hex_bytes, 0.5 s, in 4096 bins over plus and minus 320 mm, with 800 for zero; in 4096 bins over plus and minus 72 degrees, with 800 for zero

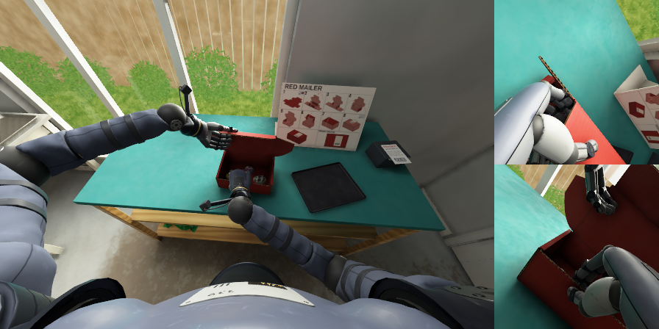R -45 571 339, -3 93 37, -7 -37 93, 0, tips 17 45 122, 20 58 125, 5 55 124, -13 53 121, -28 54 109. L -59 421 457, 93 34 14, 37 -81 -46, 46, tips 22 -16 124, 18 -76 125, 4 -78 126, -13 -78 122, -27 -80 109. Base. Head 0 53. Camera 1448, 0 80 60, 100 0 0

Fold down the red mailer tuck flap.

800800800800800800FFF7F57FD8028008008008008008008008008008008008007AB7E281B852900AEA8187DB7FE7FB8137F27FE800800800800800800800800800800800800800800
